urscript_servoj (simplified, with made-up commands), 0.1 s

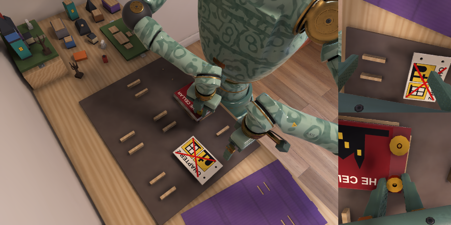R joints 88 -4 -109 98 102 -88 118, 325 80 52, 0 0 -100, -24 97 0, 23. L joints 46 62 -45 131 116 -127 7, 363 280 136, 0 -1 -100, 99 -11 0, 110. Torso joints 313. Base. Camera 717 342 823, -34 -38 -86, -74 67 0
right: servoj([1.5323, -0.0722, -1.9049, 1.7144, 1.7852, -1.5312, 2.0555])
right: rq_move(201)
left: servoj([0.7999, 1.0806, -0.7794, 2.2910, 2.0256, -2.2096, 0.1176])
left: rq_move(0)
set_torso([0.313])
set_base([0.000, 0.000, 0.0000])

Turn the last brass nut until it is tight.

right: servoj([1.5493, -0.0746, -1.9194, 1.7212, 1.7851, -1.5074, 2.2554])
right: rq_move(220)
left: servoj([0.8001, 1.0806, -0.7797, 2.2917, 2.0256, -2.2097, 0.1184])
